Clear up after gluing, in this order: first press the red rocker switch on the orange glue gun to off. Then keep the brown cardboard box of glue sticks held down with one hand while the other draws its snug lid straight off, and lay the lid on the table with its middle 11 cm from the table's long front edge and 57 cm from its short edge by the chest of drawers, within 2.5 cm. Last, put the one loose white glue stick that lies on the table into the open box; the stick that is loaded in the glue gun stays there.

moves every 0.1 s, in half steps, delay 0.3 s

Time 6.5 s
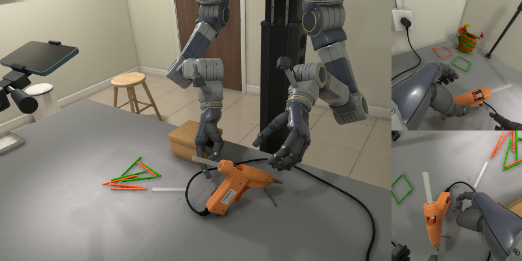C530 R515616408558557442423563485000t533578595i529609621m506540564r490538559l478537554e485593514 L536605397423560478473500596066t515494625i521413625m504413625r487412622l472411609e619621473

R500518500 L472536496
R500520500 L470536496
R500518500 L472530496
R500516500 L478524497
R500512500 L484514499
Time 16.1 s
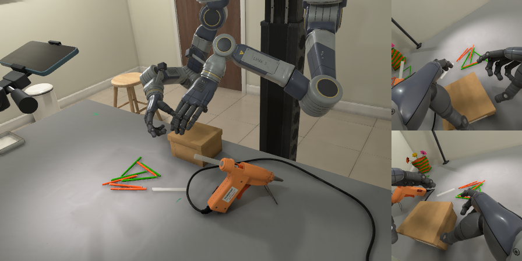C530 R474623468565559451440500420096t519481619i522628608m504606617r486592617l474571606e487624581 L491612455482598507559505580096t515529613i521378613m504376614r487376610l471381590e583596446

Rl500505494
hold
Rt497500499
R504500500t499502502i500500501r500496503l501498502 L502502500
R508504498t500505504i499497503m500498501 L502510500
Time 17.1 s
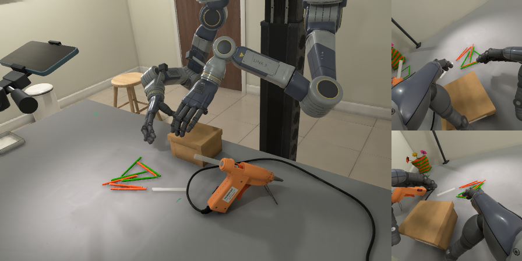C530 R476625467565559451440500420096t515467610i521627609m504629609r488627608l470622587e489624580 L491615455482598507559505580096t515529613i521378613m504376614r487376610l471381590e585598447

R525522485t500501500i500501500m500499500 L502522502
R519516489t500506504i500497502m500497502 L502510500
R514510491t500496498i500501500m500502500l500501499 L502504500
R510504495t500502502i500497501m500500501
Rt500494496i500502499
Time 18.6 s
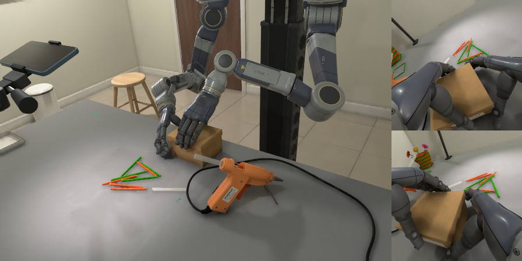C530 R484633461565559451440500420096t515467610i521626610m504626611r488627608l470622587e492626578 L491624455482598507559505580096t515521619i522391623m504394625r487393621l472395601e587602449

R502498502 Lt500488504i500510503r500508500
Lt500488504i500510503m500507502
Lt499489503i500511503r500503501
Li500513504m500504501r501505501l500500501
Rt500502502i500498502m500498502r500497502l501497503 Lt497490503i500514504m500505501
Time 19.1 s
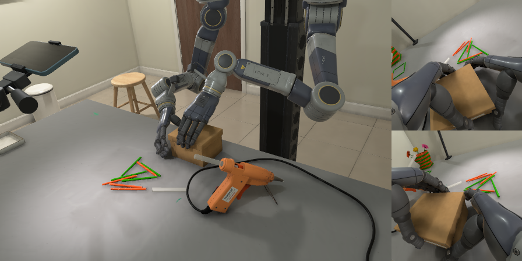C530 R484633461565559451440500420096t515467610i521626610m504626611r488627608l470622587e492626578 L491624455482598507559505580096t516518619i521395624m504397625r487398621l472393600e587602449

Rt500509506i500490508m500489508r500489508l501490510 Lt497489502i500517504r501505501
Rt500512508i500488509m500488509r500488509l501489510 Lt497488503l500502501
Rt500509506i500487508m500488508r500489508l501490509 Lt497486503i499518504r500505501l500502501
Rt501496498i500494504m500488507r500488507l501490507 Lt497485503m500506500
Rt500495496i500498501m500501499r500496503l500498501 Lt497484503i499518504l500499500
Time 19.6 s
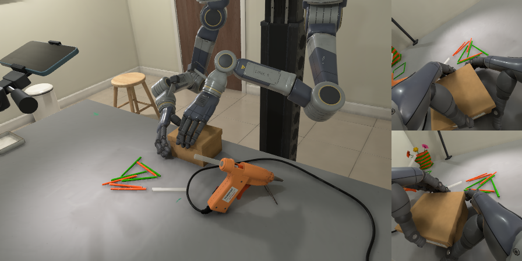C530 R484633461565559451440500420096t515472613i521620615m504620616r488621613l471616593e492626578 L491624455481598507559505580096t516517620i521394624m504396626r487397621l472393601e587602449

Rt500499499i500497501m500503498l500501499
Rt500507503i500494502m500503497r500502499 Lt498482504i500520505m501508501r501507502
Rt500509504i500493502 Lt498481504l500501501
Rt500508503i500491504m500496502r500498500l500499501 Lt498480504i500522505
Rt500508503i500491504m500495502r500496502l500496503
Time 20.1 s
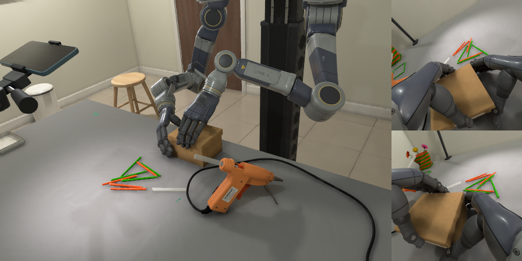C530 R484633461565559451440500420096t515473614i521615619m504614621r488611620l472608600e492626578 L491624455481598507559505580096t515517620i521394624m504396625r487396621l472394601e587602449

Rt500507503m500495503r500495502 Lr500506501l500502501
Rt500506503i501491504m500496502r500495502l500496503
Rt500505502m500497502l500497502
Rt500506502i501491504m500496502r500497500l500497502 Lt500480504i499522504l499502501
Rt500507502i501491504m500496502r500496500l500498501
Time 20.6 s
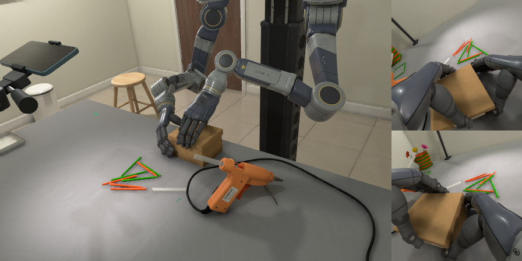C530 R483633461565559451439500420096t515485620i519608622m504608623r488607621l472605602e492626578 L491624455481598507559506580096t514517620i522394624m504396626r487396622l473396602e588602449

Rt500508502i501488504m500495501r500495500l500497502
Lt499480504r501506501l499502502
hold
hold
L498496504l500499499
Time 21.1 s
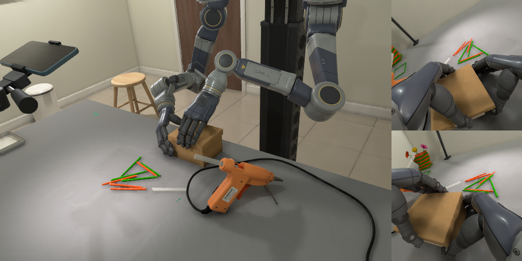C530 R483633461565559451439501421096t515487621i519609623m504603625r488601622l472600605e492626578 L492624455482598507559506580096t515518620i521395624m504397626r487397622l473397603e587602449

L498492504
L498484504t498481504l500498499e494488492
Rt499505501i501492503 L500476504e493484490
Rt499502500i500497501m500499500r500501500l500501500 L500468504e489482491
Rt500499499i500499500m500501500r500502500 L500462502l500502501
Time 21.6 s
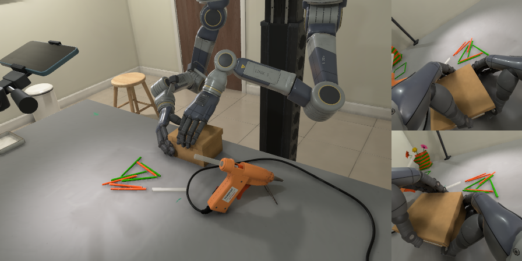C530 R483633461565559451439501421096t516487622i519607623m504602625r488600622l472598606e492626578 L491623455482598507559505580096t515517620i521395624m504396626r487397622l472395602e587601448

Rt500497498i500500499m500502500r500503500l500502499 L500458502
Rt500497498i500502498m500504500r500504500l500503499 L500458502
Rt499496498i500505497m500505499r500505500l500503498 L500468502r501507502l500499499
Rt499493498i501507496m500513494r500515493l500509494 L502480502
Rt498495499i501506497m500511494l500515490 L502490502
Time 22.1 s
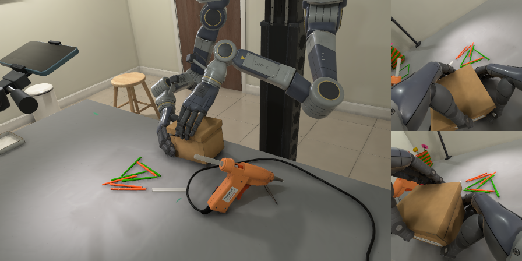C530 R484633461565559451440500420096t516485620i519609622m504604625r488602622l472599605e492626578 L491614455482598507559505580096t515518620i521395624m504396626r487397622l472396602e584596446

Rt498496499i501504498 Lt498482503r500506501
hold
Rt499499499i501500500
R500498502t501499499i501502498m500502498r500503498l499503498 L500498502
R494492506t499497498 L492498506
